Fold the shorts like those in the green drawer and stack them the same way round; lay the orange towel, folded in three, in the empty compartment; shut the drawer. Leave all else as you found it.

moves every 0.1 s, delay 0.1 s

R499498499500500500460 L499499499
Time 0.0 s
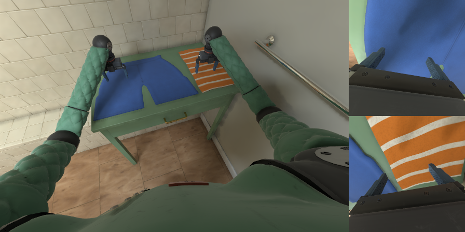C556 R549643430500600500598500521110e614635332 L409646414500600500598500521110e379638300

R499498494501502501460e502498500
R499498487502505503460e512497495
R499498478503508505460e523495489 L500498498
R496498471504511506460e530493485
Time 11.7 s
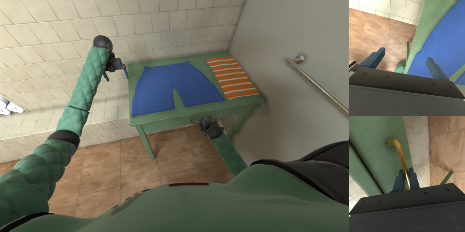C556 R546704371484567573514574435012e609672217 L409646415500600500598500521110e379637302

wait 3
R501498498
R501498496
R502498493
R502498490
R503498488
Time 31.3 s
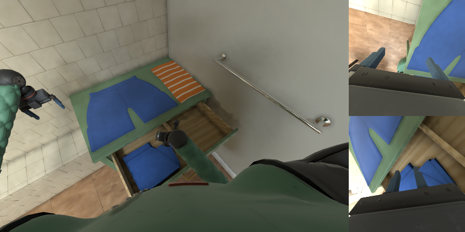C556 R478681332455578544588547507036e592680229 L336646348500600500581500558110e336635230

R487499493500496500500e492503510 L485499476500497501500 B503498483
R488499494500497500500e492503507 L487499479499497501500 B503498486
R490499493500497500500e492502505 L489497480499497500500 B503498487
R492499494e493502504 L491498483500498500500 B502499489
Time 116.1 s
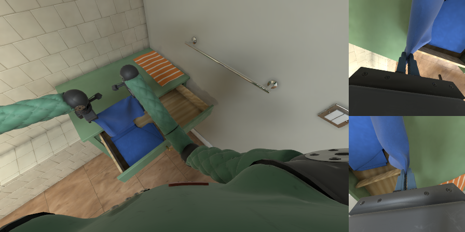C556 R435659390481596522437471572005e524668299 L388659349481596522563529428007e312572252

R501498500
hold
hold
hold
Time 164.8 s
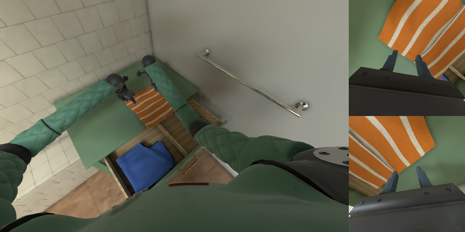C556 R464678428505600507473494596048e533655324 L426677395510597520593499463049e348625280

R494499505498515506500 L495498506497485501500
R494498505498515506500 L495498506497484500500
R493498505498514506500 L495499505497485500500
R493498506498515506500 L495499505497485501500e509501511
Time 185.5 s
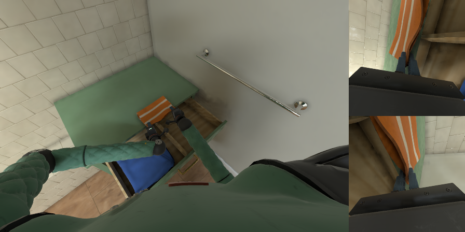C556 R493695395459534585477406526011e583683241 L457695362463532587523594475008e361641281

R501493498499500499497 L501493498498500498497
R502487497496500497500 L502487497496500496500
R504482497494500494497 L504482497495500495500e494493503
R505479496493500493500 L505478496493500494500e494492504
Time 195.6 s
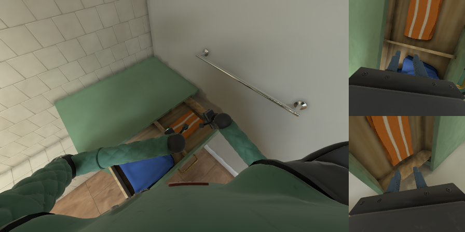C556 R548685368479576561447439559034e629664232 L495683336490581558557553437034e379654281

hold
R500498489500499501503 L490497497500500500526
R500498477500499502500 L480495494
R499497466500498503500e510490473 L471493491499500499500
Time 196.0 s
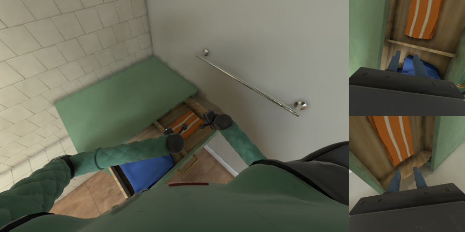C556 R548685365478576561448438559034e630663230 L492682335490581558557553437036e377654279

R498497460499497503495e512487468 L465492490
R498498459499497504500e512484468 L462492491499500499500
R497499460499497504500e512482468 L462493492499499499500
R496499461499497504500e511483470 L463494492498499499500
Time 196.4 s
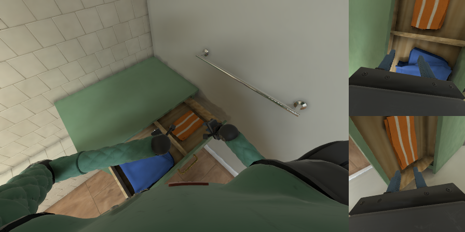C556 R548685349471576559449436557032e635657217 L478679332491582557558551436060e363648273

R494499460499497504500e509483470 L463494492498500499500
R492501461499497504500e506483471 L463494492499500499500
R490503461499497503500e504483471 L462494492499500498500
R488507459499497503500e502484470 L460495492498499499500
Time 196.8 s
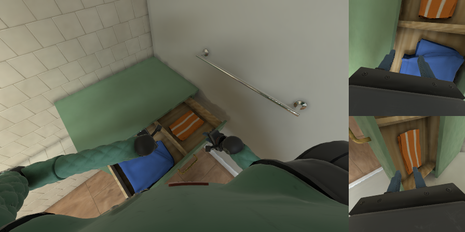C556 R545685333465575556450434556032e639649203 L462677329492583555559548435060e348640264

R487510459499497504500e500484469 L460496492496498500500
R487514461499497504500e499485471 L461496493495498500500
R486517463499497504500e498486474 L461496493495497500500
R485518466499497504500e497490479 L461496493495497500500
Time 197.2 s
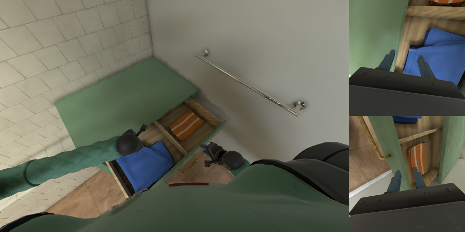C556 R540691316458573553451432555032e640642189 L445676327491586550561544434060e335629255

R485519470500497503500e496492483 L462496494495497501500
R486522473500498502500e491497484 L462497494495497501500
R487525477e485501484 L462497495495497500500
R486529479e481505485 L460497495494497500500
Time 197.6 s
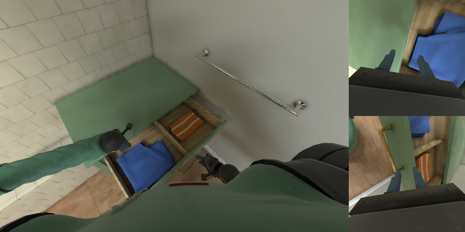C556 R533700304454572552452431554032e637637180 L428674324489590543564539434060e324617246

R486531482e481506488 L463497495495497501500
R489529486e483507492 L468498496496497501500
R492522491e488506496 L477498497497498500500
R497512495e493504499 L488498498498499500500
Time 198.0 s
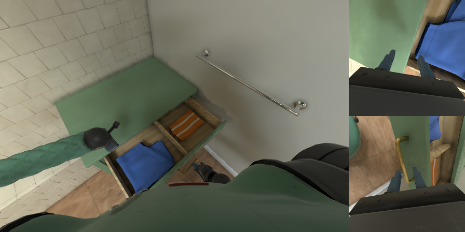C555 R528713297454572552452431554032e630640175 L413674323487592536566535434060e317605238

R500503498e498502500
Re500501501
hold
hold
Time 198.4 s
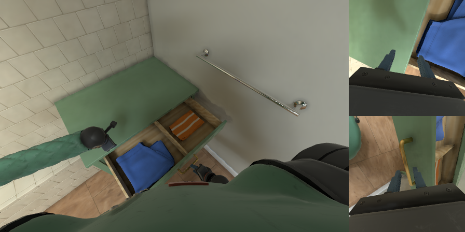C556 R527715296454572552452431554032e628640174 L412674323487593535567534434060e316602236

hold
R502500499 L502499498
hold
R502500500
hold
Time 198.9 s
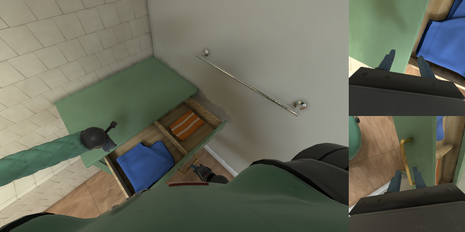C555 R528715296454572552452431554032e629640174 L412674322487593535567534434060e316602236

hold
hold
R498503503
R495508506e492511507
R493511508e490514508
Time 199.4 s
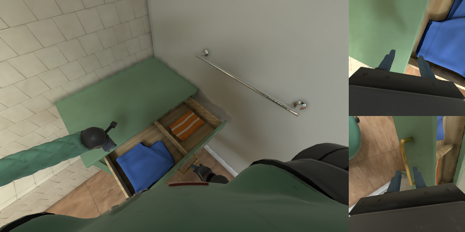C555 R527716297454572552452431554032e628641175 L412674322487593535567534434060e316602236

R493511507e491513508
R493510508e491512509
R494510507e492511508
R497506504e495507506
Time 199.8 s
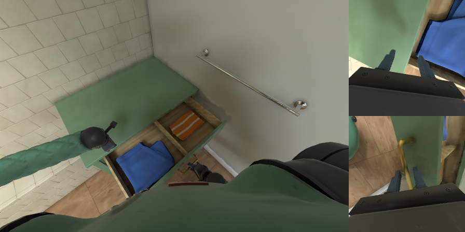C556 R524721301454572552452431554032e625646178 L412674322487593535567534434060e316602236

Re498503503
hold
hold
R501499499500500500468
hold
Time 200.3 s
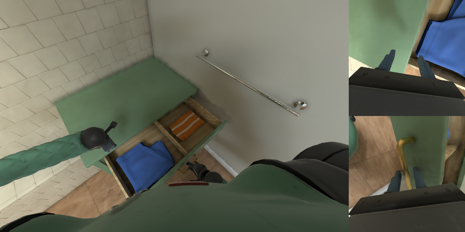C556 R523722302454572552452431554032e623648179 L412674322487593535567534434060e316602236

R501500500
hold
hold
hold
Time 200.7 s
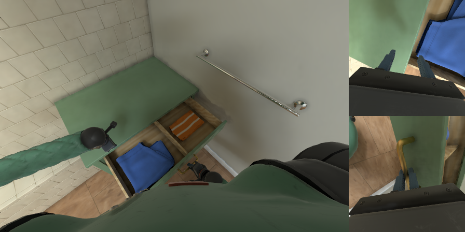C555 R523722302454572552452431554012e624648179 L412674322487593535567534434060e316602236

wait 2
R501500500
R500500501
R499500503
R497500505
R495500507
R493500509
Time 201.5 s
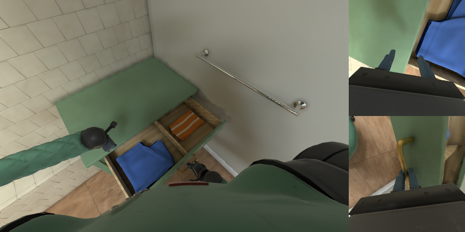C555 R522722303454572552452431554012e623649180 L412674322487593535567534434060e316603236

R491500511
R489500513
R488500515
R486500516
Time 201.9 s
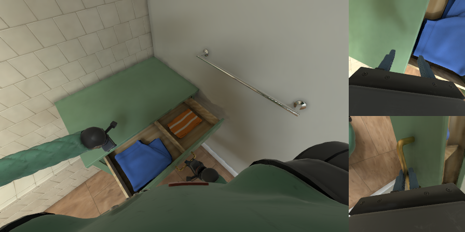C555 R518722307454572551452431554012e620653183 L412674322487593535567534434060e316603236

R485500517
R484500519
R483500519
R482500521
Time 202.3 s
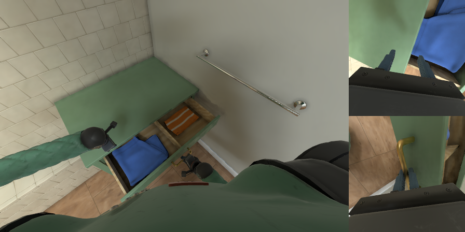C555 R512722314454572551452431554012e615659189 L412674322487593535567534434060e316603236

R481500522
R480500522
R479500523
R479500523
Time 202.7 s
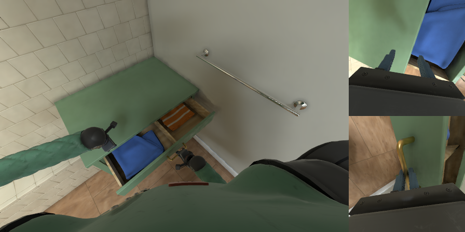C555 R504722323454572551452431554012e608666198 L412674322487593535567534434060e316603236

R479500523
R479500523
R479500523
R479500523
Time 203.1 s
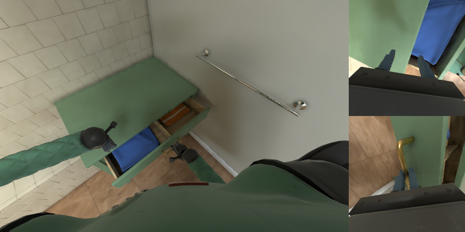C556 R494722334454572551452431554012e598674210 L412674322487593535567534434060e316602235

R479500523
R479500522
R480500521
R481500520
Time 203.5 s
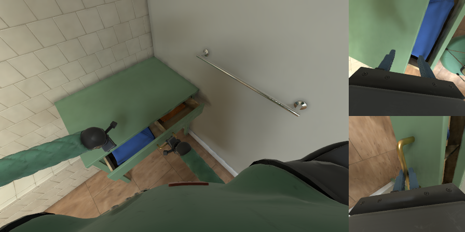C556 R486722343454572552452431554012e592678217 L412674322487593535567534434060e316602235

R482500519
R483500518
R484500516
R485500515
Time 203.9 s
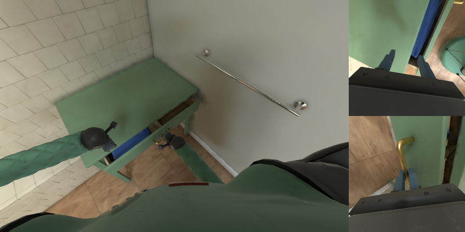C556 R479722351454572552452431554012e585681226 L412674322487593535567534434060e316602235

R485500514
R487500512
R489500510
R490500508
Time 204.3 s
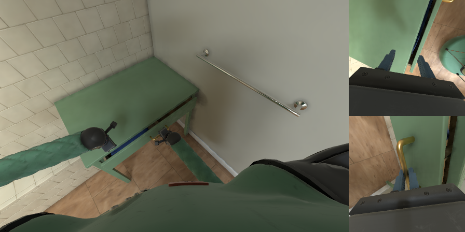C556 R473722357454572552452431554012e580683232 L412674322487593535567534434060e316602235

R492500507
R493500505
R495500503
hold
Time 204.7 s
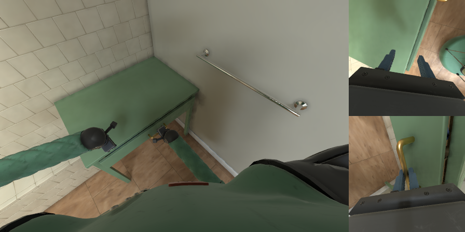C556 R470722361454572552452431554012e577684236 L412674322487593535567534434060e316602235

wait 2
R498500499
R497500500
R496500502
R495500502
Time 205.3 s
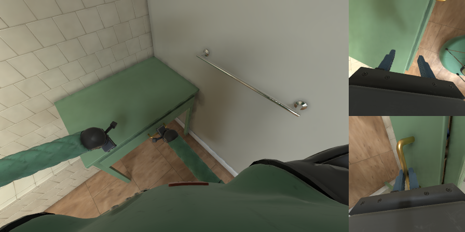C556 R470722362454572552452431554012e576684237 L412674322487593535567534434060e316602235

R495500502
R495500502
R495500502
R496500502
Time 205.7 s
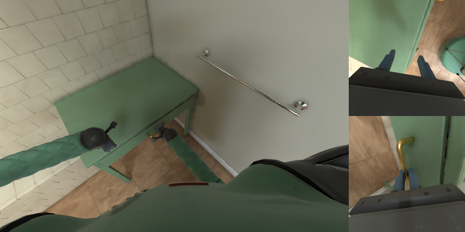C556 R468722363454572552452431554012e575684238 L412674322487593535567534434060e316602235

R495500502
R495500503
R495500503
R496500502
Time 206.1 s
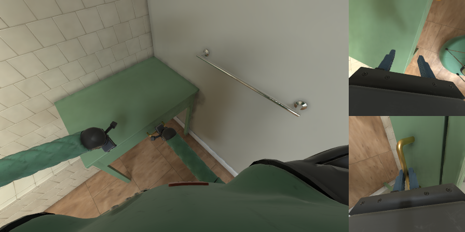C556 R467722365454572552452431554012e574684240 L412674322487593535567534434060e316602235

R496500502
R496500502
R495500503
R501499499
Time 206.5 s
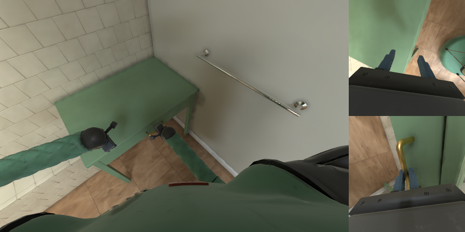C556 R466722366454572552452431554012e573684242 L412674322487593535567534434060e316602235

hold
hold
hold
hold
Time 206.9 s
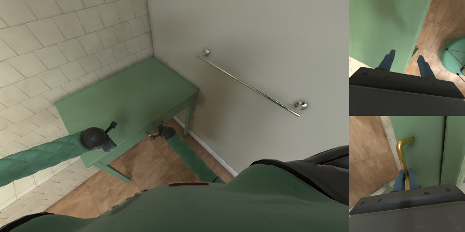C556 R467722365454572552452431554012e574684241 L412674322487593535567534434060e317602235

R500499500500500500520
hold
hold
hold
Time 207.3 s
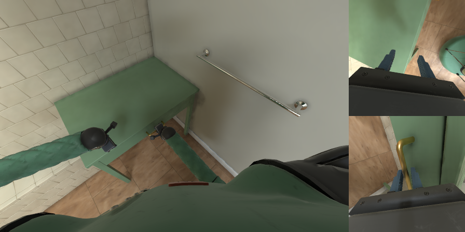C556 R466722366454572552452431554032e574684241 L413674321487593535567534434060e317602235

R501498499
hold
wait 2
R503496498
R506491494
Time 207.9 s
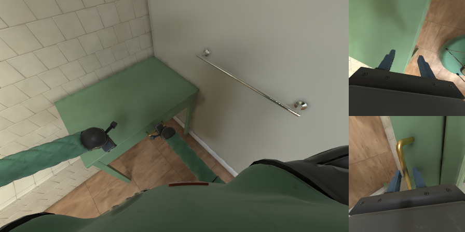C556 R466722365454572552452431554032e574684241 L413674321487593535567534434060e317602235

R510485489
R513480485
R515477484e510498487
R517477484
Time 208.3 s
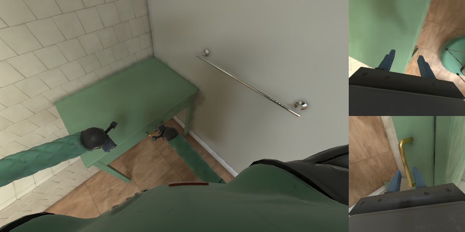C556 R472714360454572552452431554032e579683236 L413674321487593535567534434060e317602235

R518478484
R520478485
R520479485
R521479485e515495489
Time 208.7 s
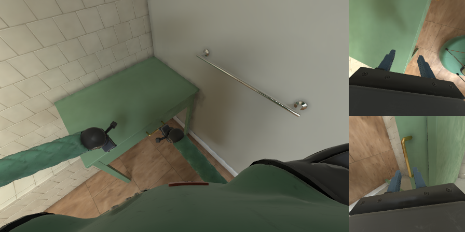C556 R478706354454572552452431554032e585682232 L412674322487593535567534434060e317602235

R522480485e516495488
R523480486e518494490
R522482488e518495493
R518486491e514495495
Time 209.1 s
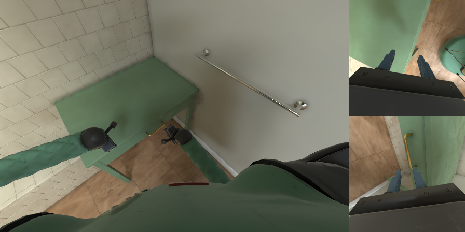C556 R488698348454572552452431554032e593679226 L412674322487593535567534434060e316603235

R512491494
hold
hold
hold
